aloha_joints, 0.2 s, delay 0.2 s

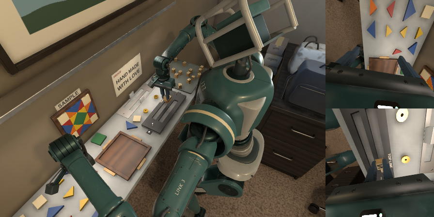R joints 102 30 -109 115 -79 75 -10, 357 -85 73, -12 0 -99, 99 0 -12, 17. L joints 92 95 -80 109 -86 101 -84, 335 484 164, 1 0 -100, 99 -16 1, 110. Torso joints 334. Base. Camera -19 585 802, 35 -59 -73, -87 -50 -1
[1.612, 1.653, -1.404, 1.905, -1.510, 1.760, -1.474, 1.00, 1.775, 0.531, -1.895, 2.005, -1.382, 1.316, -0.169, 0.15, 0.334, 0.000, 0.000, 0.000]

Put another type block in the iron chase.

[1.612, 1.653, -1.404, 1.905, -1.509, 1.760, -1.474, 1.00, 1.771, 0.518, -1.891, 1.998, -1.382, 1.313, -0.162, 0.08, 0.334, 0.000, 0.000, 0.000]
